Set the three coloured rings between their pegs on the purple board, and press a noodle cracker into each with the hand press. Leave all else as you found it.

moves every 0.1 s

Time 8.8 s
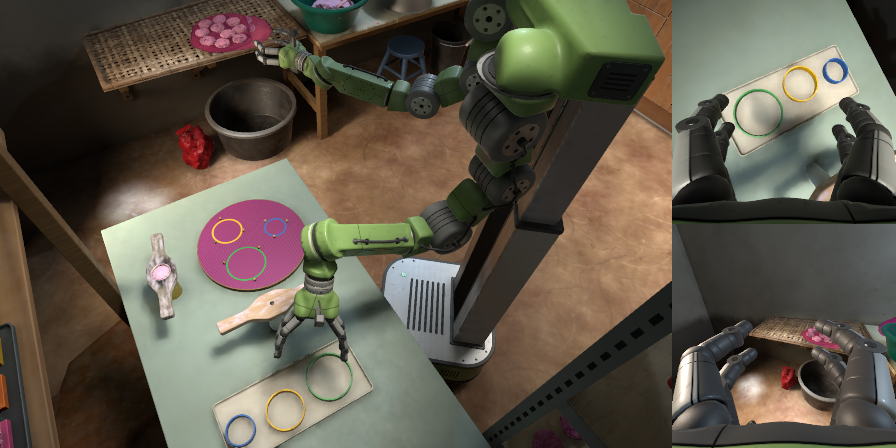C553 R444696581424500565565500576069t518457647i518543646m482542646r482458646e564696512 L489731338492584447401488496124t518570647i518430647m482430647r482570647e562700400

L533556477505489486500
L522537488503494490500
L510514496
hold
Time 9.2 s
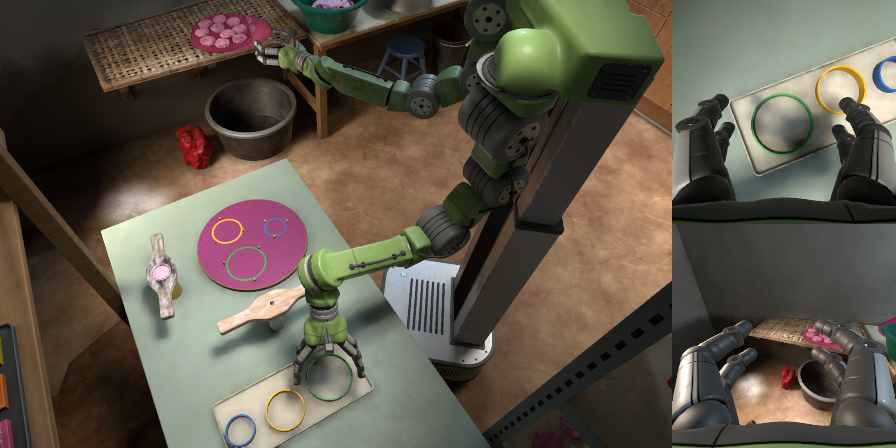C553 R444696581424500565565500576069t518457647i518543646m482542646r482458646e564696512 L496744333506586450401500488124t518570647i518430647m482430647r482570647e561702399

hold
hold
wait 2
L500500501
hold
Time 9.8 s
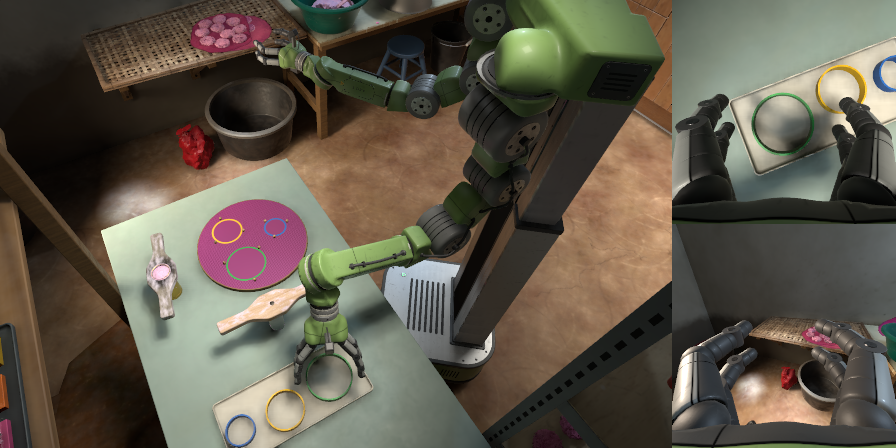C553 R444696581424500565565500576069t518457647i518543646m482542646r482458646e563696512 L496744334506586450401500489124t518570647i518430647m482430647r482570647e561702399

hold
hold
L502513498t500499500i500501500m500501500r500499500
L503527496501499500500
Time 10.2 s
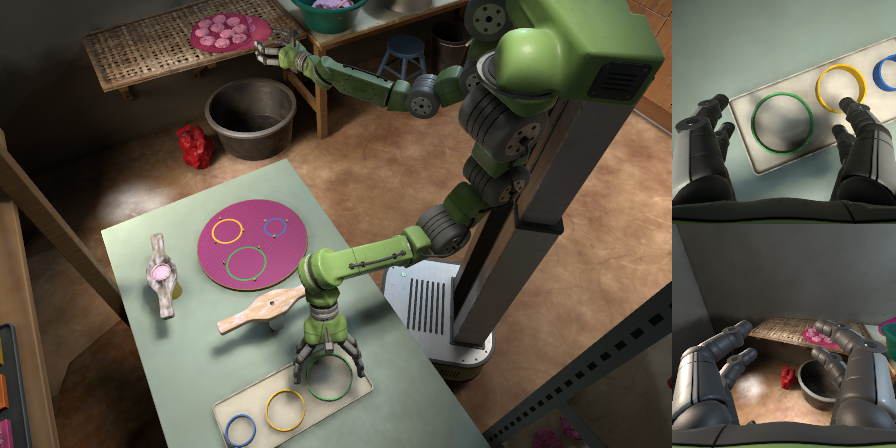C553 R444696581424500565565500576069t518457647i518543646m482542646r482458646e563696512 L496746333506586450401500488124t518570647i518430647m482430647r482570647e561702399

L503532497
L501526499t500497500i500501500m500501500r500499500
L501517500t500495500i500507500m500507500r500493500
L501507500i500509500m500509500r500491500
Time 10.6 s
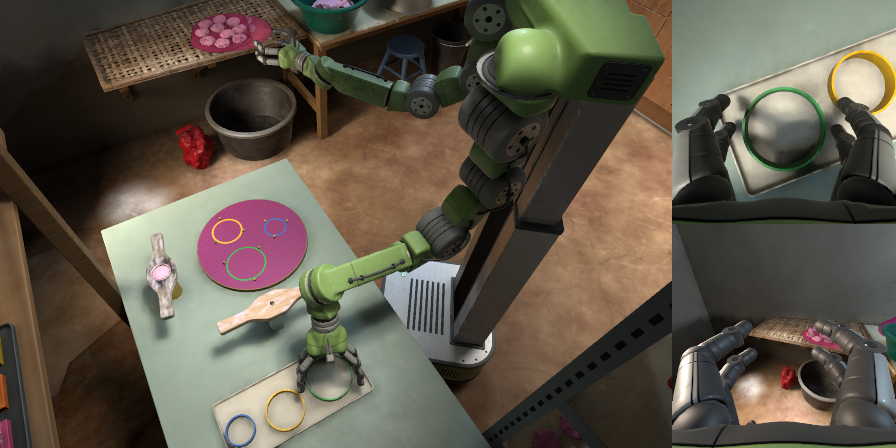C553 R444696581424500565565500576069t518457647i518543646m482542646r482458646e563696512 L497757333507587451401500488117t518566647i518433647m482433647r482567647e561704399

Lt500497500i500503499m500503499r500497499
L501500500t500498500i500503499m500503499r500497499
Lt500498500m500498500r500502500
Lt500497500
Lt500500501i500502501m500504501r500496501
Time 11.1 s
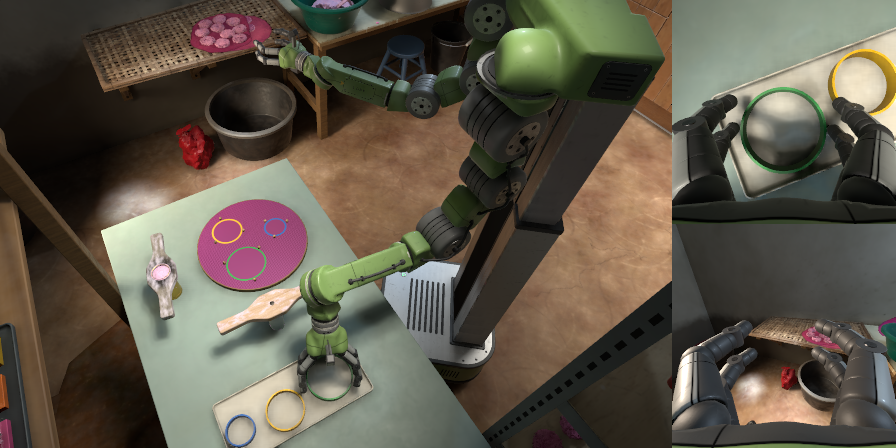C553 R444696581424500565565500576069t518457647i518543646m482542646r482458646e564696512 L497758333506587451401500488106t518561647i518440646m482436647r482564647e561704399

L501496500t500496501i500508501m500512501r500488501
L501482500t500492502i500515502m500518502r500482502
L501470500t500490501i500517501m500519501r500481501
L501476500t500502499i500494499m500495499r500505499
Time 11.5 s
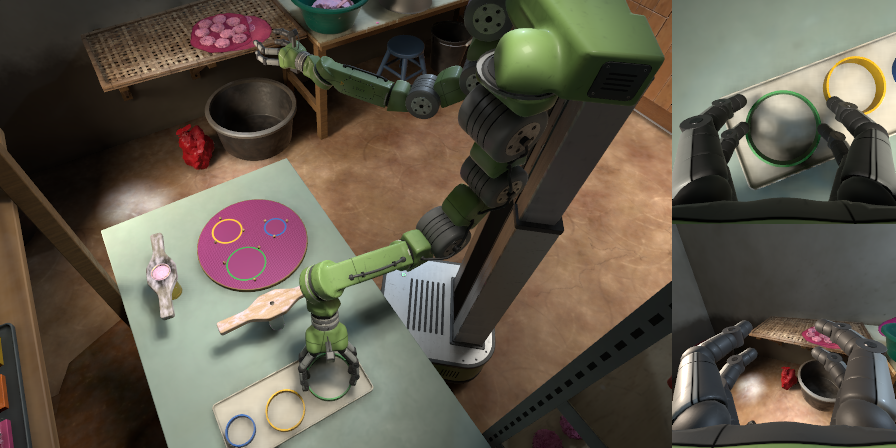C553 R444696581424500565565500576069t518457647i518543646m482542646r482458646e563696512 L497751333506587451401500488086t518554649i518453648m482452648r482548648e561703399

L501490501
L501498500
Li500494499
hold
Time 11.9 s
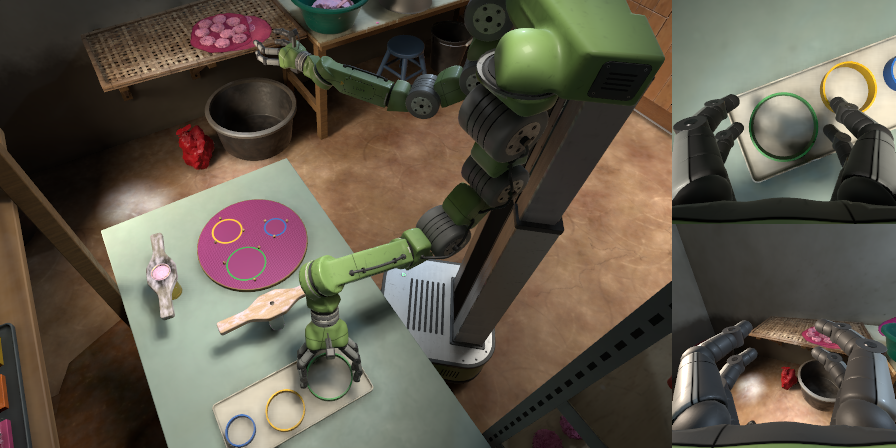C553 R444696581424500565565500576069t518457647i518543646m482542646r482458646e563696512 L497749333506587451401500488102t518560647i518442647m482441647r482559647e561703399

hold
L501502500500501500500t500502500i500497500m500497500r500503500
L501504500500502500500i500498500m500498500r500502500
L501506500500503500500t500504500i500496500m500496500r500504500
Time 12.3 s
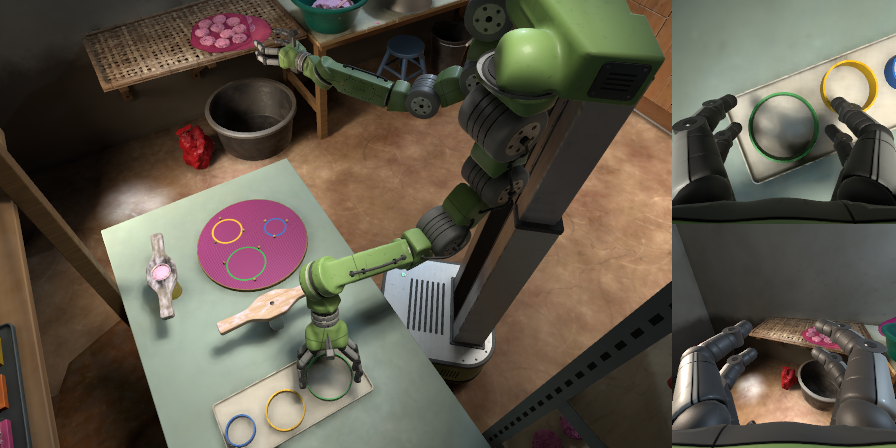C553 R444696581424500565565500576069t518457647i518543646m482542646r482458646e563696512 L497750333506587451401500489106t518561647i518439647m482439647r482561647e561703399

L501506500499503500500t500502500i500498500m500498500r500502500
L501506500499503501500t500504500i500495500m500495500r500505500
L500506500500503501500t500501500i500498500m500498500r500502500
L500505500500502500500t500505500i500495500m500495500r500505500
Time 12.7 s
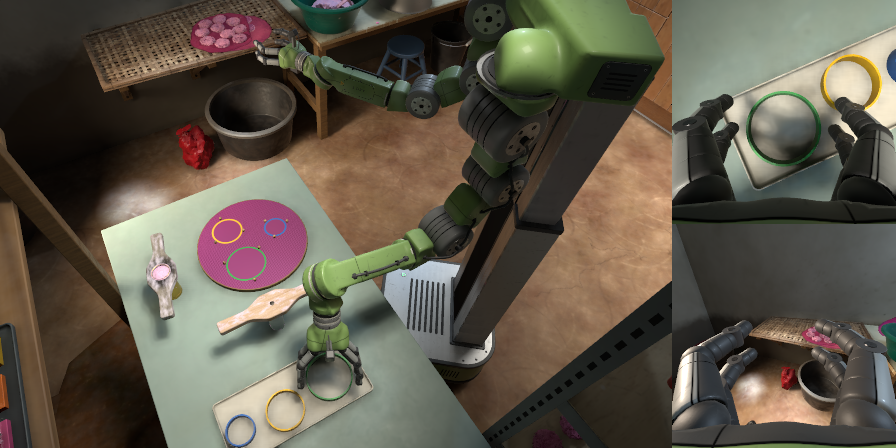C553 R444696581424500565565500576069t518457647i518543646m482542646r482458646e563696512 L497752333503587450400500493115t518565647i518435647m482435647r482565647e563703399

L501506500500502500500
L501513500i500497500m500497500r500503500
L501520500t500494500i500503500m500503500r500497500
L500516500i500505500m500505500r500495500
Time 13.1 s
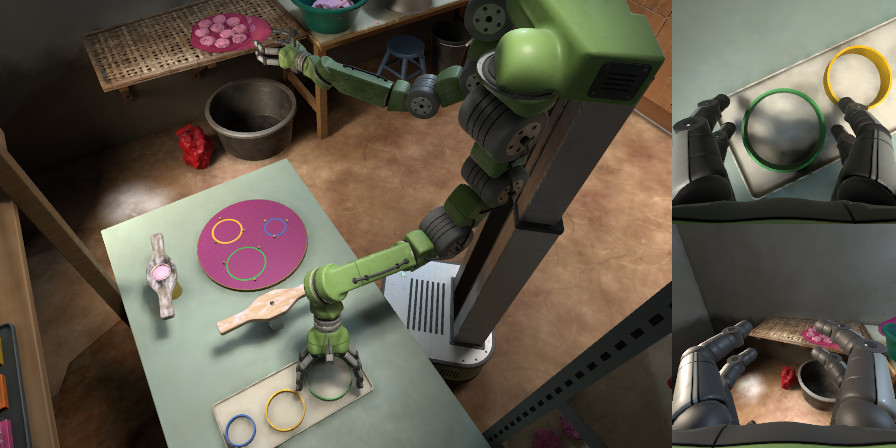C553 R444696581424500565565500576069t518457647i518543646m482542646r482458646e563696512 L496758332502587450400500495120t518568647i518432647m482432647r482568647e563704399

L501508501i500505500
L501501500i500505500m500504500r500496500
Li500504500m500505500r500495500
Lt500499500i500503500
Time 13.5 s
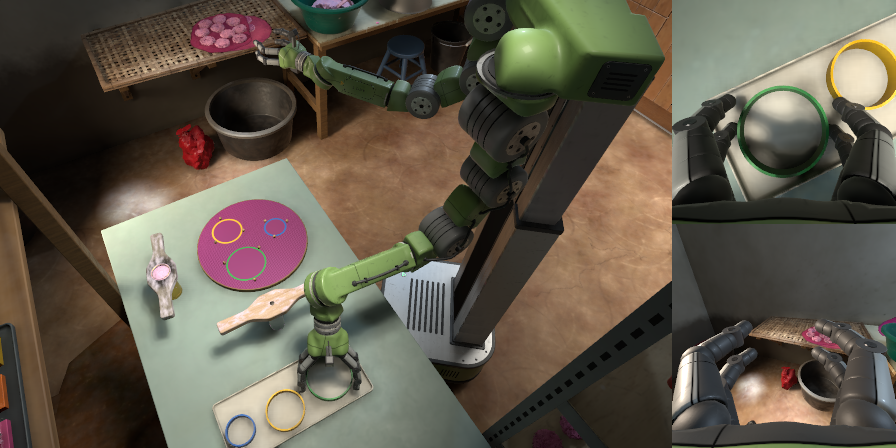C553 R444696581424500565565500576069t518457647i518543646m482542646r482458646e563696512 L496760333502587450400500495107t518562647i518439647m482437646r482563647e563705400

L501501500t500498500m500501500r500499500
Lt500499500i500504501m500505501r500496501
L501498500t500496501i500510501m500511502r500489502
L501484500t500492501i500516501m500519502r500482502
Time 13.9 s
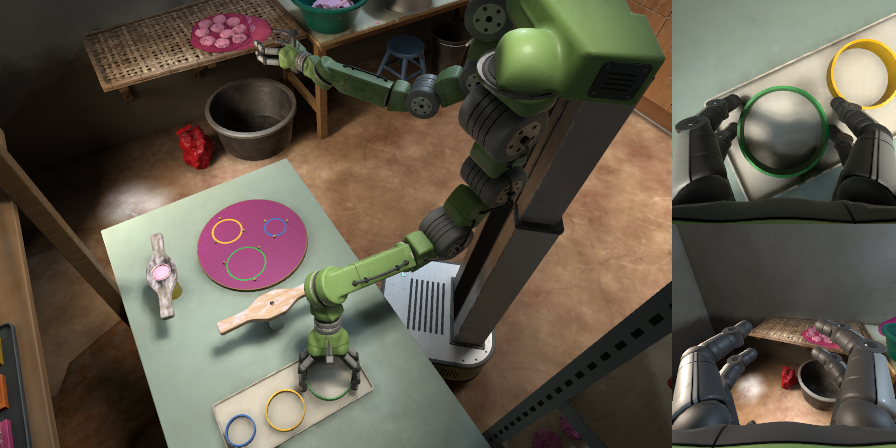C553 R444696581424500565565500576069t518457647i518543646m482542646r482458646e563696512 L497759333502587450400500495097t518559648i518446648m482438646r482561647e563705400

L501470500t500490501i500516501m500521502r500480502
L500474500t500494501i500510501m500519502r500481502
L501489500t500506499i500487499m500502500r500498500
Lt500508498
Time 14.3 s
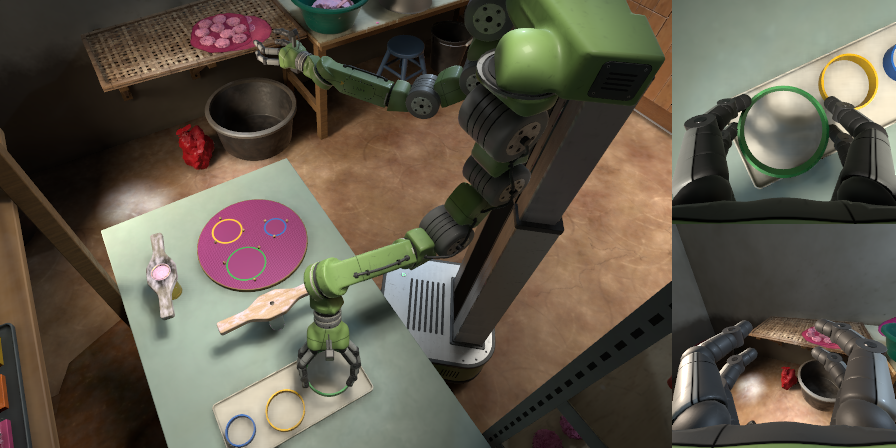C553 R444696581424500565565500576069t518457647i518543646m482542646r482458646e563696512 L497751333502587450400500495089t518555648i518451648m482438646r482562646e563703400

Lm500503500r500497500
L499496501500501500500
L493476510500502500500m500505501r500495500
L487455519500504500500
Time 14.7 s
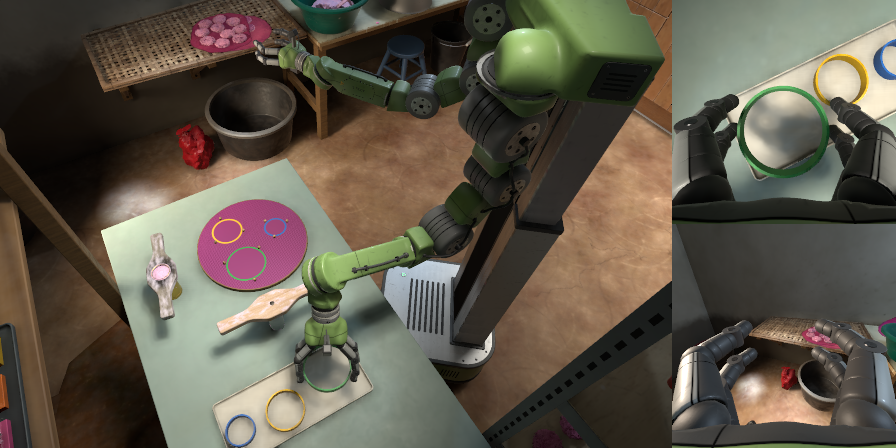C553 R444696581424500565565500576069t518457647i518543646m482542646r482458646e563696512 L494745335501587450400500497102t518559646i518441647m482438646r482562646e563703400

L482445526500505500500m500506501r500494501
L479448530500505500500
L475459534500506500500m500507501
L472470538500508500500m500508502r500493502
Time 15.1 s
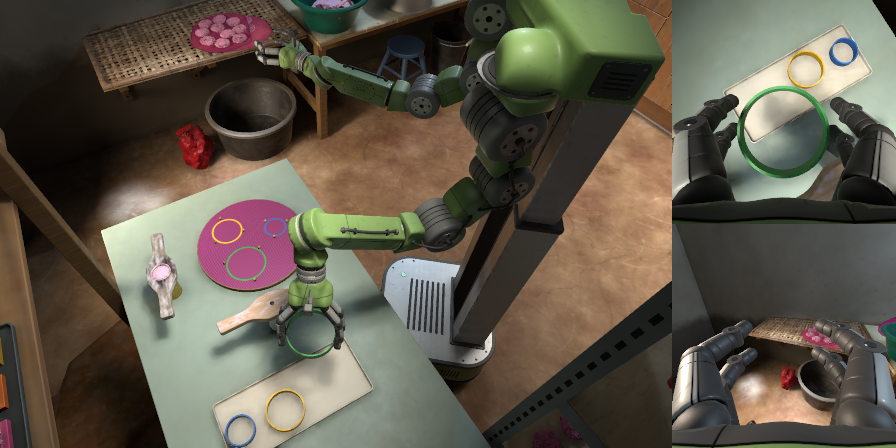C553 R444696581424500565565500576069t518457647i518543646m482542646r482458646e563696512 L485726348497586449400500506102t518559646i518441647m482438646r482562646e558698400

L468482543501509500500
L466490546501510500500m500508502r500492502
L464495550500511500500m500508501
L463498551500511500500m500509501r500491501
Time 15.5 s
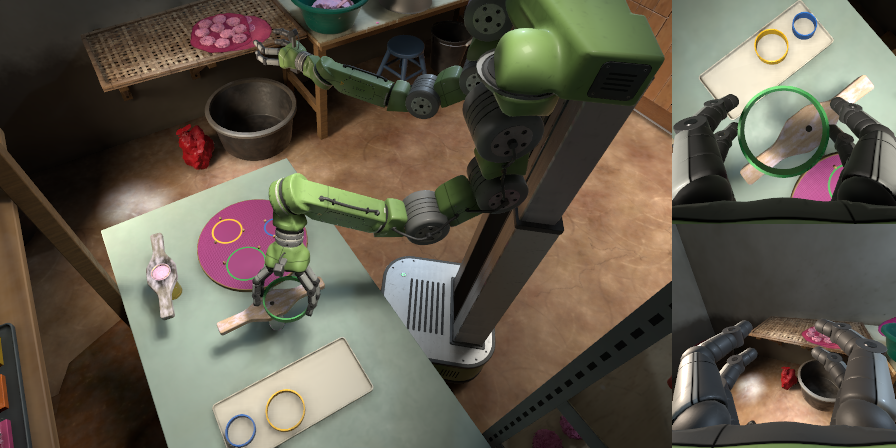C553 R444696581424500565565500576069t518457647i518543646m482542646r482458646e563696512 L470723368490586450402500520102t518559646i518441647m482439646r482562646e550694403

L462500552501511500500r500490501
L463500551501511501500m500509501
L464502550501511501500m500510501
L466505548501511501500r500490501
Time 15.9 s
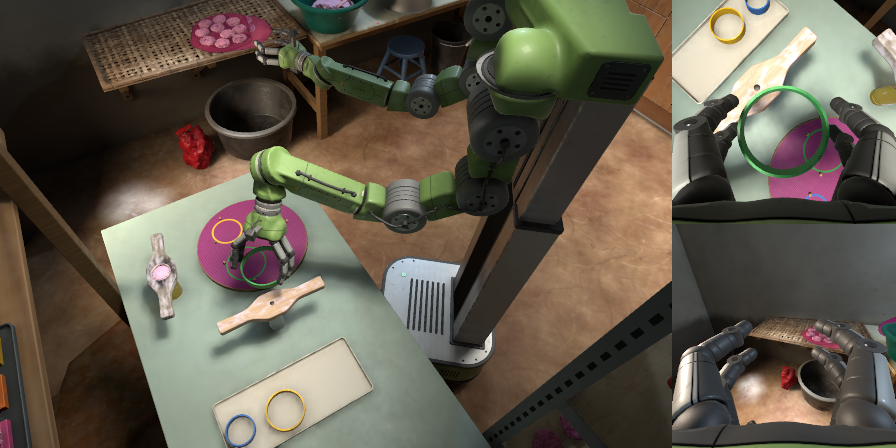C553 R444696581424500565565500576069t518457647i518543646m482542646r482458646e564696512 L454723389483586453406500535102t518559646i518441647m482439646r482562646e539692408

L468512543501510501500r500489501
L471520539501509501500m500511502
L475532534501507501500r500488502
L479541529501506501500m500512502
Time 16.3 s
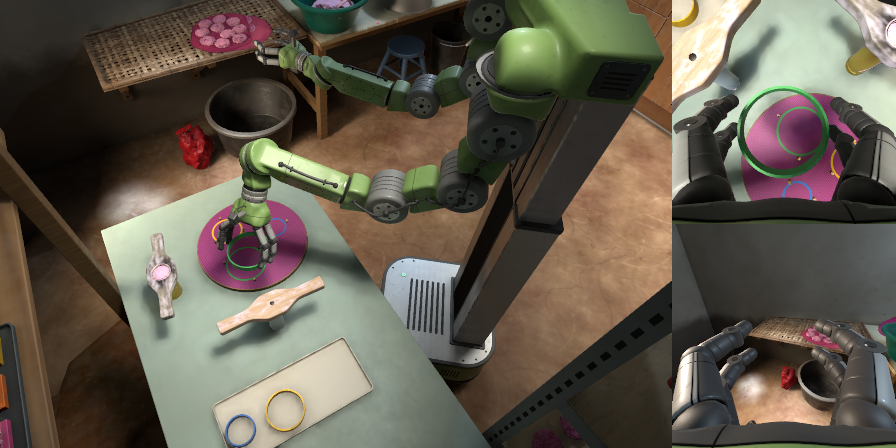C553 R444696581424500565565500576069t518457647i518543646m482542646r482458646e564696512 L442734405478586455411501545102t518559646i518441647m482438646r482561646e531690414

L482547525501505501500r500488502
L484546522501505501500m500513502r500487502
L491530513
L497512504m500514502
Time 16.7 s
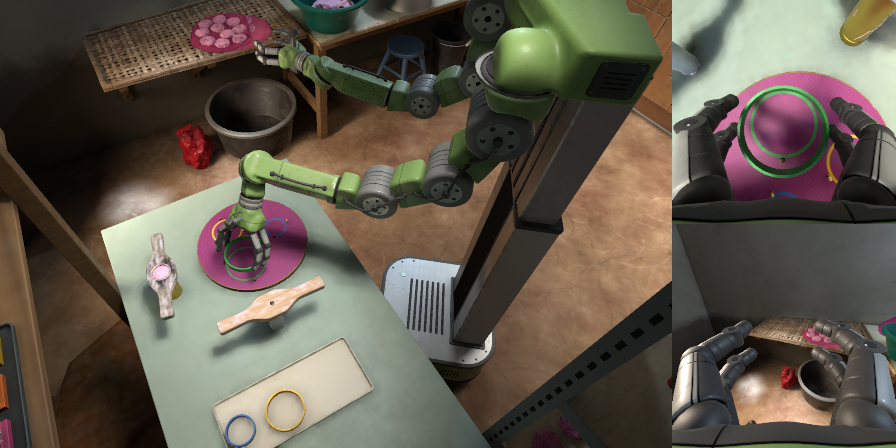C553 R444696581424500565565500576069t518457647i518543646m482542646r482458646e564696512 L436749412475586456413500550102t518559646i518441647m482439646r482561646e526691418

Lr500486502
hold
Lm500515502
Lr500485502
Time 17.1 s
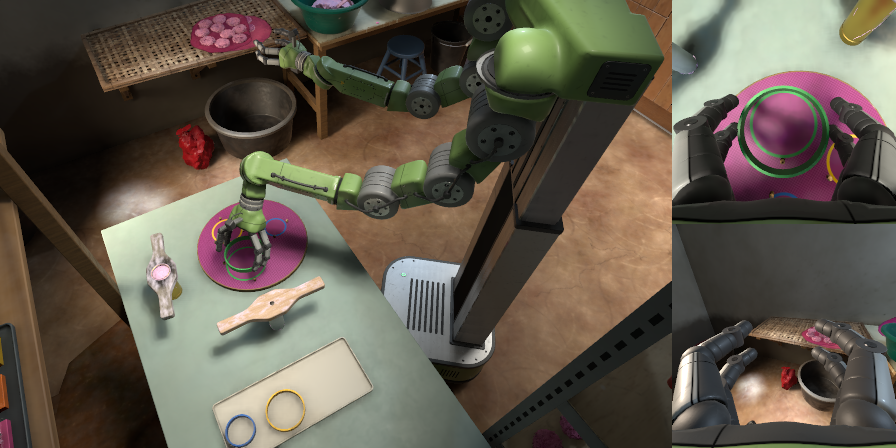C553 R444696581424500565565500576069t518457647i518543646m482542646r482458646e564696512 L436749412475587457413500550102t518559646i518441647m482439646r482561646e526691418

Lm500515501
L500499498r500484502
Lm500516501
hold
Lr500483502
